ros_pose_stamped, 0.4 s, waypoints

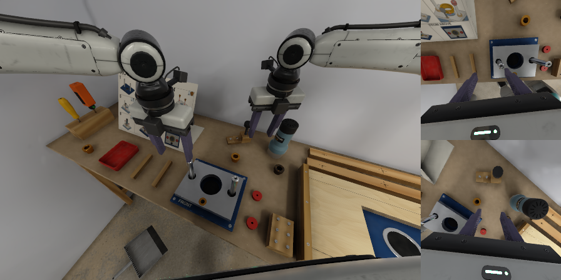R 482 -218 174, 8 0 -100, -3 -100 0, 56. L 414 69 184, 4 -1 -100, -41 -91 -1, 80. Base. Head -6 47. Camera 149 -9 514, 68 -7 -73, -10 -99 0
right_pose: {position: {x: 0.4818, y: -0.2184, z: 0.1736}, orientation: {x: 0.999, y: -0.016, z: 0.039, w: 0.001}}
right_gripper: {position: 0.0561}
left_pose: {position: {x: 0.4138, y: 0.0690, z: 0.1841}, orientation: {x: 0.978, y: -0.210, z: 0.019, w: 0.000}}
left_gripper: {position: 0.0802}
base: {forward: 0.0000, left: 0.0000, turn_left: 0.000}
head: {pan: -0.103, tilt: 0.818}

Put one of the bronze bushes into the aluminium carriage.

right_pose: {position: {x: 0.4948, y: -0.1540, z: 0.0652}, orientation: {x: 1.000, y: 0.002, z: -0.001, w: -0.003}}
left_pose: {position: {x: 0.4438, y: 0.2152, z: 0.2531}, orientation: {x: 0.996, y: -0.058, z: 0.072, w: -0.005}}
base: {forward: -0.0002, left: 0.0000, turn_left: 0.000}
